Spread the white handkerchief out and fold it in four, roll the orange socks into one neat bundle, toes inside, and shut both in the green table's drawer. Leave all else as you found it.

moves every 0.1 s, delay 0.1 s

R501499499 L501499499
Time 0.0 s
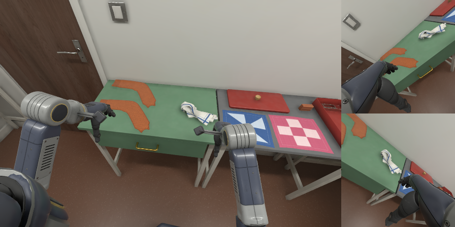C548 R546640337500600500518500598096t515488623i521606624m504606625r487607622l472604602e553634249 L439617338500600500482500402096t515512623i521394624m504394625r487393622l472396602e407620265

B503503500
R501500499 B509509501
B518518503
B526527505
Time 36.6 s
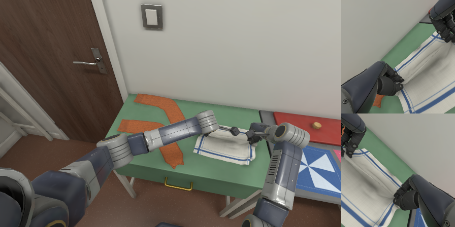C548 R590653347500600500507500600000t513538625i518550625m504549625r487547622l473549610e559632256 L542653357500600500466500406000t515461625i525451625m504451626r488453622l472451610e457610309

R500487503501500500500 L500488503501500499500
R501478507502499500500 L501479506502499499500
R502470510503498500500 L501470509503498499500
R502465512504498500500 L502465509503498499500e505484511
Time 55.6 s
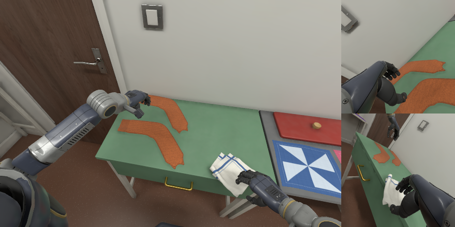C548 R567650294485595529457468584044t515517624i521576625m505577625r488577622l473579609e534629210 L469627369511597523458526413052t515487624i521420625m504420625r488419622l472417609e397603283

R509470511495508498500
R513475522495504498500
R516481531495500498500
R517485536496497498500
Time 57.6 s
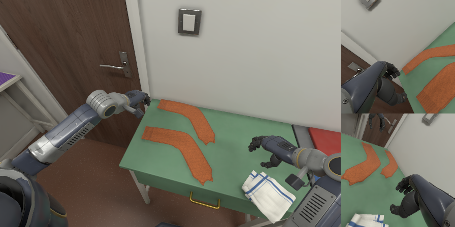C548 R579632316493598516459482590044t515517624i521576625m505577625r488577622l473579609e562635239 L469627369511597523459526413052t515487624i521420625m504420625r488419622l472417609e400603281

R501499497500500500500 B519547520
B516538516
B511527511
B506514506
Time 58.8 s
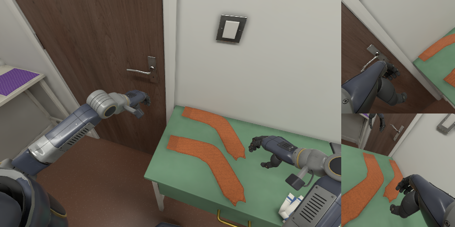C548 R579632316493598516459483590044t515517624i521576625m505577625r488577622l473579609e559635242 L469627369511597523458526413052t515487624i521420625m504420625r488419622l472417609e397603282

R500501501500501500500t500496500i500504500m499504500r500504500l500504500 L507501501t500496500i500504500m500504500r500504500l500504500
R499503505499502500500t500494500i500506500m499506500r500506500l500505500 L514504504499499501500i500502500m500501500
R499506510498502500500l500505500 L524507508497499501500t500489500i500505500m500502500
R499508514498503499500 L534509511497499501500t500497500i500502500
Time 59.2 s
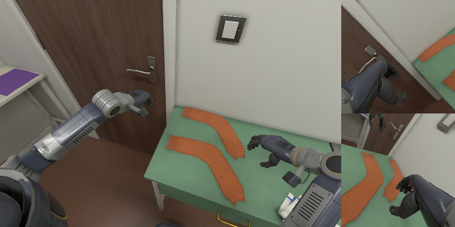C548 R578633318493599515461484591052t515513624i521581626m504581625r488581622l472583609e559635242 L473628371510597522459524412047t516484624i521422625m504422625r488423622l472421609e399603285

R498510515498505499500 L540510513497498502500t500491499i500506499m500504500
R498510516498505499500 L543511514497498502500t499504500i500499500m500502500e532495536
R497510517498505499500 L544511514496498502500i500499500e534492535
R497510517498505499500 L543511514496498502500e537492532
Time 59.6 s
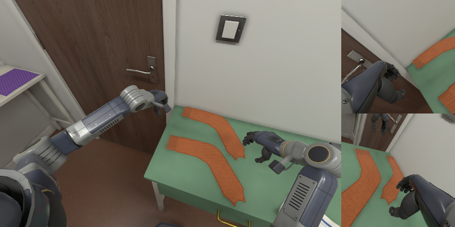C548 R577637325495599511467488593056t515512624i521582625m504582625r488583622l472585609e559635244 L491633377507598516461518410039t515479624i521426625m504424625r488423622l472421609e410603299

R497510517498505499500 L543512514497499502500e539492528
R498510517498505499500 L543511514497499501500e541491525
R498510516498505499500 L542511514497498501500
R497511515499505499500 L539513514497498501500
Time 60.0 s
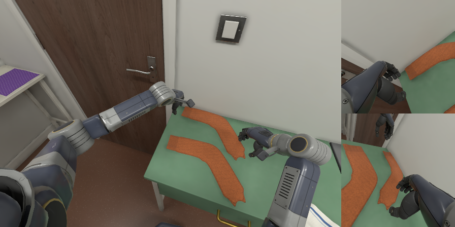C548 R576642333497600508474492596056t515512624i521582625m504582625r488583622l472585609e560635246 L510639384504599510462511408044t515483624i521424625m504424625r488423622l472421609e427599312

R497513512499504500500 L532516513498499501500
R498515508499502500500 L523519513499499501500
R499516503 L513521512
R499517500 L506521509
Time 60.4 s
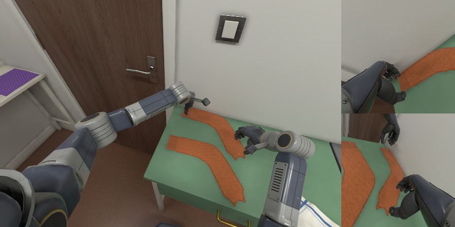C548 R575648338498600506479494597056t515512624i521582625m504582625r488583622l472585609e559634247 L523647390502600506464506407044t515483624i521424625m504424625r488423622l472421609e444596318

R499513499 L501517506
R499508499 L500511504
R500503499
R500500499500501500500
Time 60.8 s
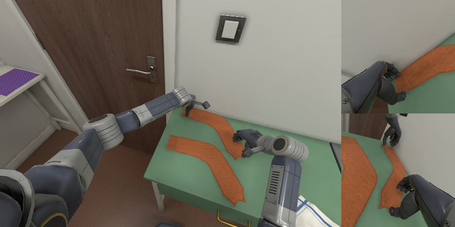C548 R575654338498600506478494597056t515512624i521582625m504582625r488583622l472585609e558635245 L524654392502600506464507407044t515483624i521424625m504424625r488423622l472421609e449598317

hold
L499500499
hold
hold
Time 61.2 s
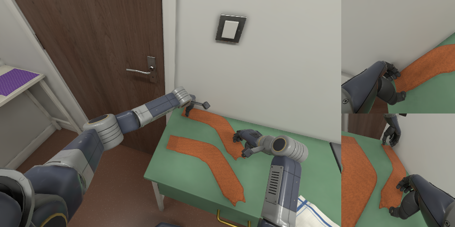C548 R575654338498600506479494598056t515512624i521582625m504582625r488583622l472585609e558635245 L524654393502600507464507407044t515483624i521424625m504424625r488423622l472421609e449598317

L499499500
R499499500
hold
L499499499
hold
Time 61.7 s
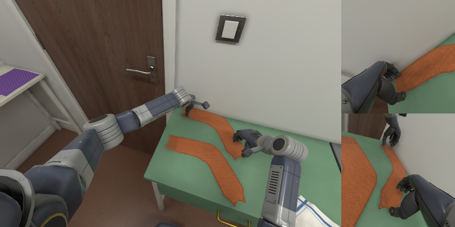C548 R575654338498600506479494598056t515512624i521582625m504582625r488583622l472585609e558635245 L524654393502600507464507407044t515483624i521424625m504424625r488423622l472421609e449598317

hold
R499504499 L499503500
R499508499 L499508501
R498512499 L500512502e506500500
R499515500 L500514502e506500500
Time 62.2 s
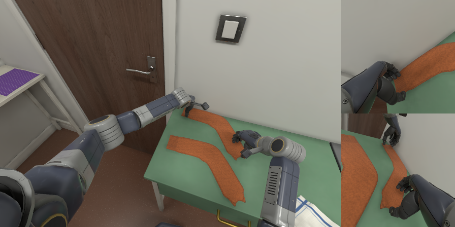C548 R575656338498600506479494598056t515512624i521582625m504582625r488583622l472585609e558635244 L523656393502600507464507407044t515483624i521424625m504424625r488423622l472421609e450598317

R499513499 L499512501
R499508499 L499508499
L499503499
hold
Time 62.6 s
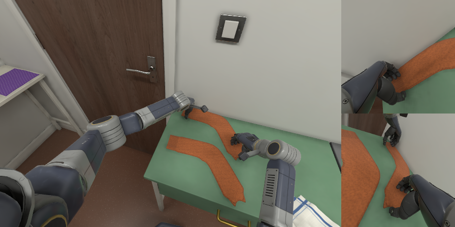C548 R575661338498600506479494598056t515511624i521582625m504582625r488583622l472585609e557635242 L523660394502600507464507407044t515483624i521424625m504424625r488423622l472421609e452598317

L500501499
R500501499 Lt501500500
Rt500506500i500496500m500496500r500496500l500496500 Lt501496500i500504500m500504500r500504500l500506500
R500501500i500495500m500495500r500495500l500495500 Lt501495500i500505500r500505500
Rt500506500i500495500m500495500r500495500l500495500 L500501500m500504500r500505500l501506500
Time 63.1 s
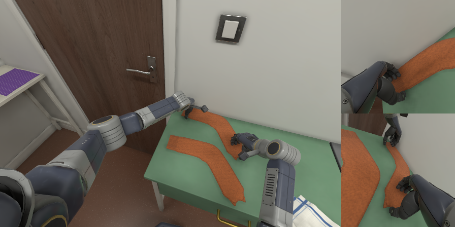C548 R575661338498600505479494598054t515512624i521580626m504581625r488581622l473583609e558635243 L523660394502600507464507407041t514482624i521426625m504426625r488425622l472424609e452598317

R499501501t500505500i500495500m500495500r500495500l500495500 Li500505500m500504500r500505500l501506500
R499501502t500505500i500495500m500495500r500495500l500495500 Lt500496500i500505500m500504500r500505500l500505500
Ri500495500m500495500r500495500l500495500 L500501500i500505500m500504500r500505500l500505500
R500501502t500505500i500495500m500495500r500495500l500495500 L500501501t500496500i500505500m500504500r500505500l500505500
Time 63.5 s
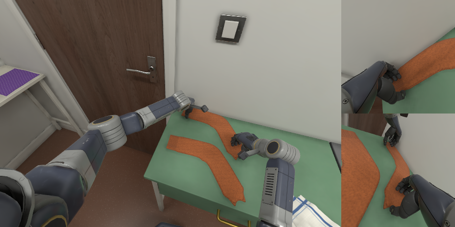C548 R575660339498600506479494598044t515516624i521574626m504574625r488575622l472576609e558635243 L524660395502600507464507407033t515480624i521432625m504431625r488431622l472431609e452598317

R499501502t500505500i500495500m500495500r500495500l500495500 Lt501495500i500505500m500504500r500505500l500505500
R499501502t500505500i500494500m500495500r500495500l500495500 L500501501t501495500i500505500m500504500r500505500l500505500
R499501502t500506500i500494500m500495500r500495500l500495500 Lt501494500i500505500m500504500r500505500l500504500
Rt500506500i500494500m500495500r500495500l500495500 L500501501t500494500i500505500m500504500r500505500l500504500
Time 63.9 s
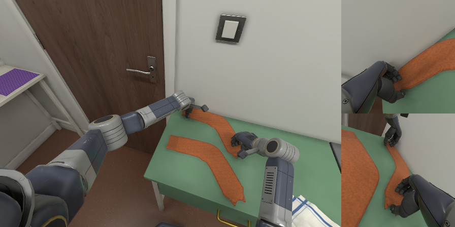C548 R575660340498600506479494598035t515518625i521568626m504568625r488569622l472570609e558635244 L524660395502600507464507407025t515477624i521438625m504435625r488437622l472437609e453598318

R499501502t500507500i500494500m500495500r500495500l500495500 Lt500494500i500505500m500505500r500505500l500504500
Rt500507500i500494500m500495500r500494500l500495500 L500501501t500494500i500505500m500505500r500505500l500504500
R499501502t500508500i500494500m500495500r500494500l500495500 Lt500493500i500506500m500505500r500505500l500505500
R499501502t500508500i500494500m500495500r500494500l500495500 Lt500493500i500506500m500505500r500505500l500505500
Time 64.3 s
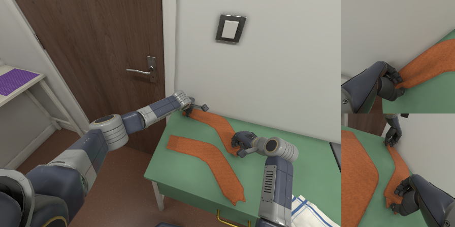C548 R574660341498600506479494598023t515523625i521561626m504562625r488562622l472564609e558635245 L524660396502600507464507407014t515472625i521444626m504441625r488444622l472442609e454598318

R499501502t500508500i500494500m500495500r500494500l500495500 L499501501t500493499i500506499m500505500r500506500l500505500
R499501502t500508500i500494500m500494500r500494500l500495500 L500501501t500493500i500506499m500505500r500506500l500505500
Rt500509499i500493499m500494499r500494500l500495500 L500501501t500493500i500505499m500505500r500506500l501505500
R499501501t500509499i500493499m500494500r500494500l501494500 Lt500493500m500505500
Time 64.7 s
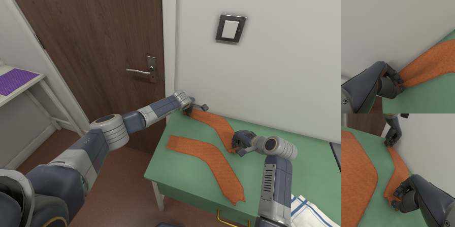C548 R574660342498600506479494598009t515531625i521554626m504556626r488555622l472558609e558635245 L524660396502600507464507407003t515466625i522449626m504447625r488450622l472448609e454598318

R499501502t500508499i500494499m500495500r500494500l501494500 Lt500490499m500505500
R499501502t500507499m500495500r500495499l500494500 L499502501t500489499m500505500l500501500
R500501502t500508500m500494500 L500502501t501489497i499505498m500502499
R500501502t501508498i500496499m501498499l500497500 L499502501t502479493i498510496m500505497
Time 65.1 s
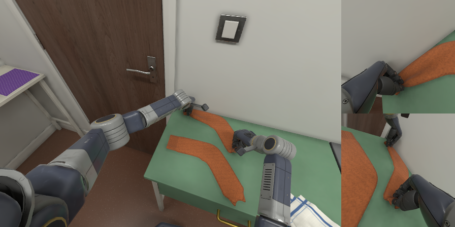C548 R574661343498600506479494598000t514535625i521549625m504550626r488548622l472551609e559635246 L525660397502600507464507407000t514465627i522450626m504451627r488453622l473451609e455597318

Rt502519493i499491496m501496497r500499500 L499502501t504469487i498515493m501507495
R499500500t503529488i498486494m501493496 L499500501t504466485i498517492m501509495
R499496499t504532487i498484493m501491496 L499496500t505467486
R499491498 L498491498
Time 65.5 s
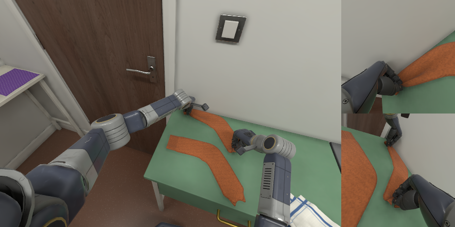C548 R574660343498600506479494598000t515538625i523549625m504549625r488547621l472549609e559635246 L524660397502600506464507407000t512463626i518450625m505450626r488453622l472451609e455597318

R499485497 L498485497
R499482497t504529487 L499482497
R499485498 L500485497
R500491499 L499490498
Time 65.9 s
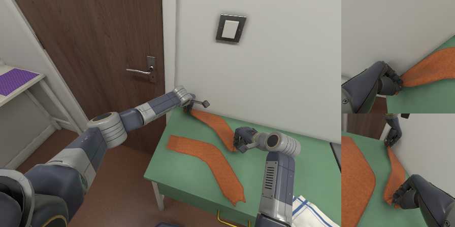C548 R574654342498600506479494598000t514539625i520549625m505550626r488547621l472549609e559634247 L524654396502600507464507407000t513463626i519450626m505450626r488453622l472451609e453596318

R500495499
hold
L500499498
hold
